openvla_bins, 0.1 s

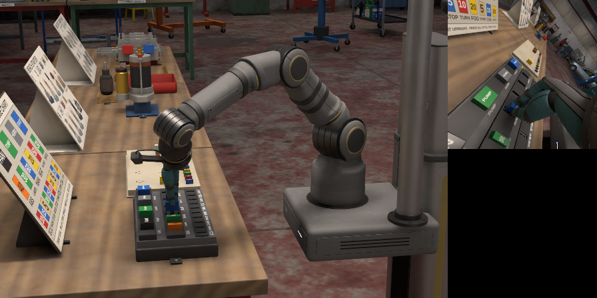R -113 109 1614, -1 96 28, -1 -28 96, 4, tips 12 29 105, 20 43 106, 5 47 105. Base. Camera 628, -1 -96 -29

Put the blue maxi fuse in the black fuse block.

128 129 129 128 129 128 0 128 128 128 128 128 128 128 128 128 128 128 128
